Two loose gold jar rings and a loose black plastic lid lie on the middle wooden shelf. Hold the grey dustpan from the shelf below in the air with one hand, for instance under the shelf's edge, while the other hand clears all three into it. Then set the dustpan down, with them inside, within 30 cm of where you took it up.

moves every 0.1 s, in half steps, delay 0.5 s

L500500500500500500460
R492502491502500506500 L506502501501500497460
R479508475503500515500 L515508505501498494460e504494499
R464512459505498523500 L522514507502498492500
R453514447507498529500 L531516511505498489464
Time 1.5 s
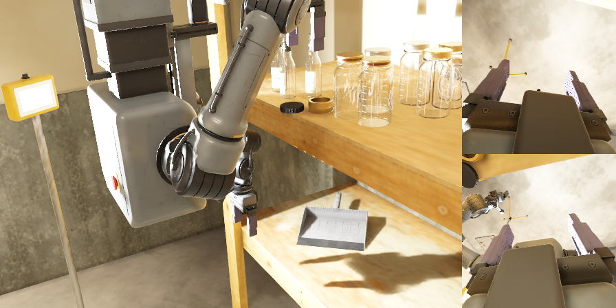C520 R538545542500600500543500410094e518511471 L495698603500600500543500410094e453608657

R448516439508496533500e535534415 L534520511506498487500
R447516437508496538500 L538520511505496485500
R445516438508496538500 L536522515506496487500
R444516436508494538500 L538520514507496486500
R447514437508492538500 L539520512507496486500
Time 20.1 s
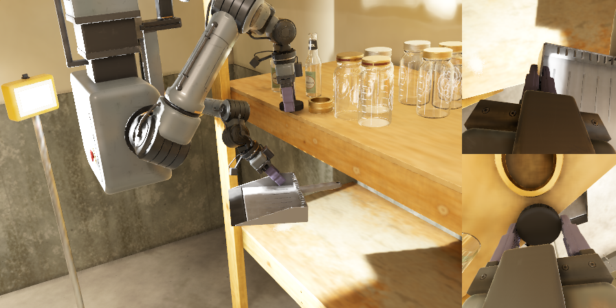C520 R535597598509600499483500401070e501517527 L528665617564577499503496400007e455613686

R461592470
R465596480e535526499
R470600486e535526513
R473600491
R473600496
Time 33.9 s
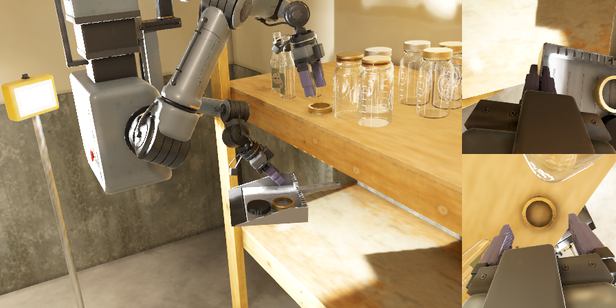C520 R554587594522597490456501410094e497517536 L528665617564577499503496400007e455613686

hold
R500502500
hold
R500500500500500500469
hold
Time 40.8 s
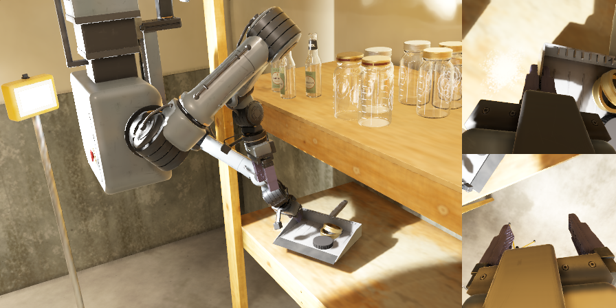C520 R515648576520598491526486404094e520534526 L546731670542576550579497439007e455637668

L499512503501498497527
Le505498489
hold
hold
hold
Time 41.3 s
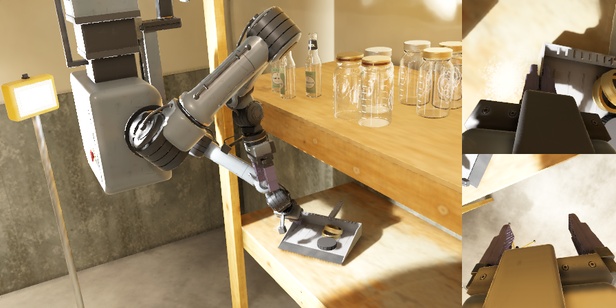C520 R515648576520598491526486404094e520534527 L547739677537575554584497447007e458640660

hold
hold
hold
L498486497
L495468492
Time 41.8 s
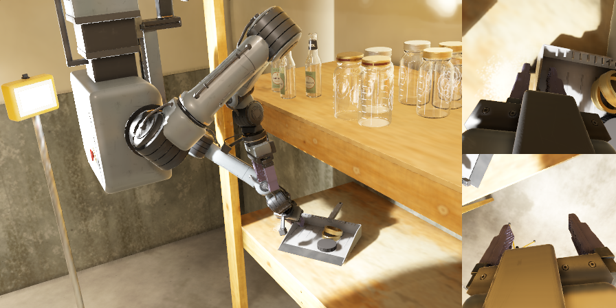C520 R515648576520598491526486404094e520534527 L547740678538575555585496447034e459640657

L490444485
L482426473500500500540
L475414462500500500540e471486555
L469414456500500500540e471494540
L469430456501500502540
L472454461501500502540
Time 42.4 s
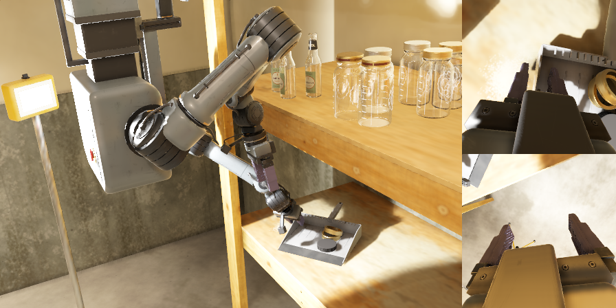C520 R515648576520598491526486404094e520534527 L546736676538575555585496447034e457639662

L484478475500500500530
hold
hold
hold
L499500498
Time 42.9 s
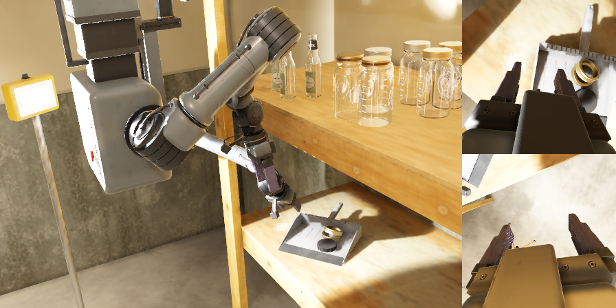C520 R515648576520598491526486404094e520534527 L539715666538575555585496447064e449637674

hold
hold
hold
hold
hold
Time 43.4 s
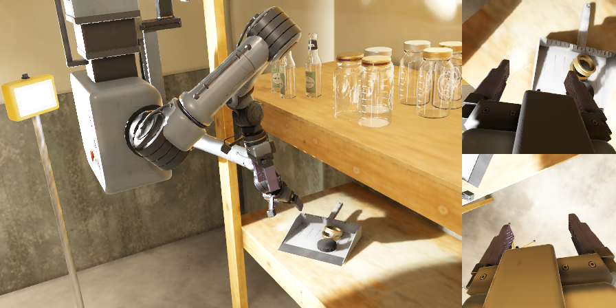C520 R515648576520598491526486404094e520534527 L537712663538575555584496447094e447639674

hold
hold
hold
hold
hold
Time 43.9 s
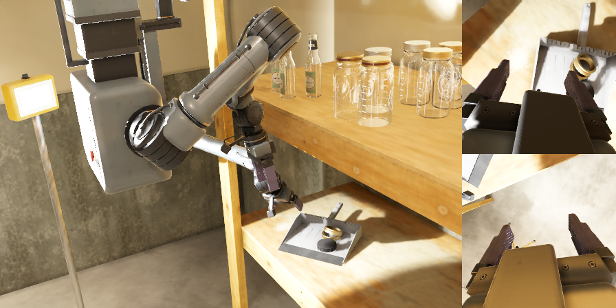C520 R515648576520598491526486404094e520534527 L537712663538575555585496447094e447639674

hold
hold
hold
hold
hold
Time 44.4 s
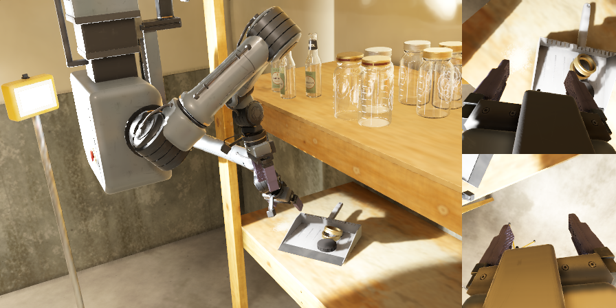C520 R515648576520598491526486404094e520534527 L537712663538575555585496447094e447639674

done
